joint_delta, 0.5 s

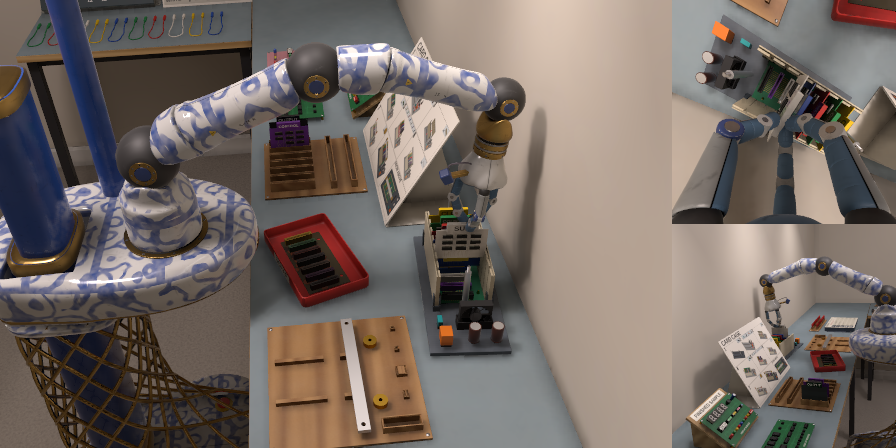R joints 4 57 4 52 -8 80 -85, 639 -46 164, -16 -7 -98, 7 99 -8, 4, tips 0 -14 146, 7 6 145, -6 6 144. Torso joints 576. Base. Camera 320 -1063 1003, 5 78 -63, 100 -9 -3

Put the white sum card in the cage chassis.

R500531500521497449506496t500510495i493494496m507494496
